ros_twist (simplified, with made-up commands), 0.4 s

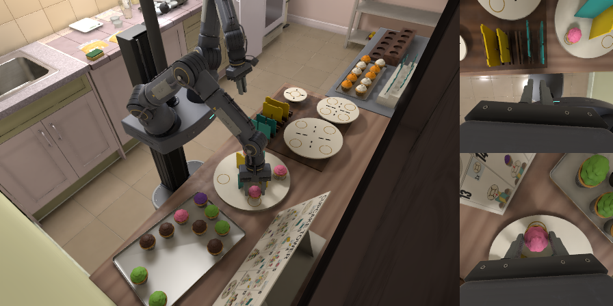R 586 -196 74, 10 -13 -99, -79 -61 0, 52. L 305 139 223, 18 -3 -98, -12 -99 0, 13. Base. Camera 920 -751 988, -42 53 -73, 81 58 -4

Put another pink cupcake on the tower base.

right_twist: {linear: {x: -0.001, y: -0.003, z: 0.000}, angular: {x: 0.00, y: 0.00, z: 0.00}}
right_gripper: {position: 0.052}
left_twist: {linear: {x: 0.000, y: 0.000, z: 0.000}, angular: {x: 0.00, y: 0.00, z: 0.00}}
left_gripper: {position: 0.013}
cmd_vel: {linear: {x: 0.000, y: 0.000}, angular: {z: 0.000}}
